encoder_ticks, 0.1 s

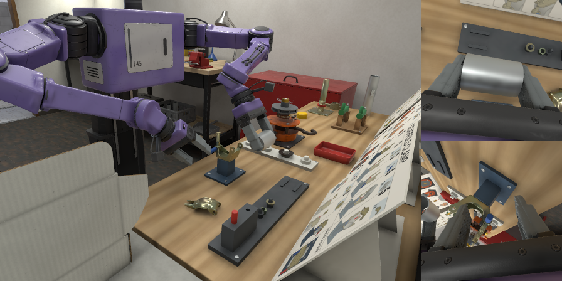R joints 76 65 70 131 -128 -28 -28, 403 -73 95, 34 65 -68, -73 -26 -63, 66. L joints 90 29 74 108 22 84 66, 551 51 143, 60 -1 -80, -1 -100 0, 74. Torso joints 792. Base. Camera 885 -646 460, -56 73 -39, 79 62 4
2908,2786,2848,3540,588,1726,1733,66,3073,2382,2891,3276,2301,3009,2800,74,792,0,0,2048

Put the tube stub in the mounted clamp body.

2973,2780,2798,3533,647,1701,1604,66,3119,2367,2868,3402,2230,3113,2878,64,792,0,0,2048
